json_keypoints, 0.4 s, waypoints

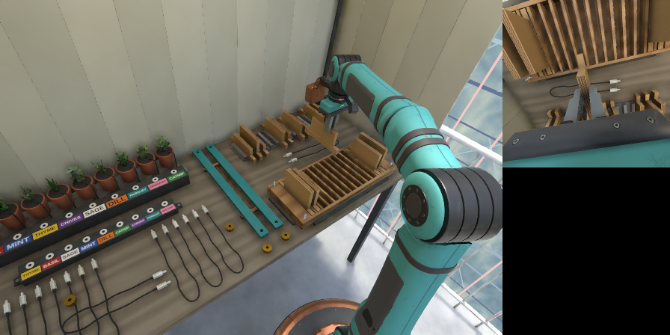R 658 -186 173, 0 0 -100, -23 97 0, 13. Base. Camera -26 397 805, 66 -27 -70, -36 -93 3
{"arm": {"points": [657.6, -186.6, 292.8, 661.7, -202.7, 172.8, 654.0, -170.3, 172.8]}, "base": [0.0, 0.0, 0.000]}

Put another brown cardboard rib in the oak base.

{"arm": {"points": [563.3, -290.1, 266.0, 566.9, -305.4, 146.1, 559.8, -275.8, 145.9]}, "base": [0.0, 0.1, 0.000]}
